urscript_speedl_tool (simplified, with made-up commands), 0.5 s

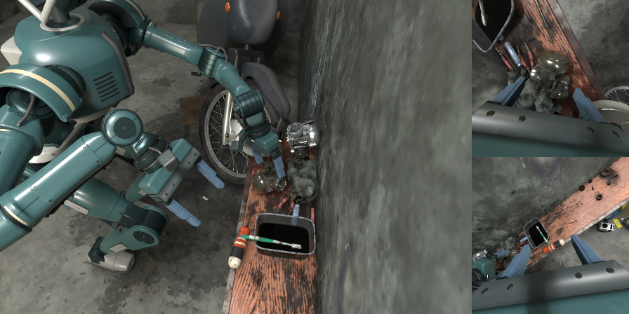R -55 504 377, 64 74 -18, -48 21 -85, 80. L 103 678 633, 31 94 -16, -51 31 80, 95. Camera 757, 1 71 70, 100 -1 0

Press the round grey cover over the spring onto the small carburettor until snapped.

right: speedl(in_tool([0.000, 0.000, 0.000, 0.00, 0.00, 0.00]), a=5)
right: rq_move(70)
left: speedl(in_tool([0.023, 0.013, -0.151, 0.00, 0.00, 0.00]), a=5)
left: rq_move(12)
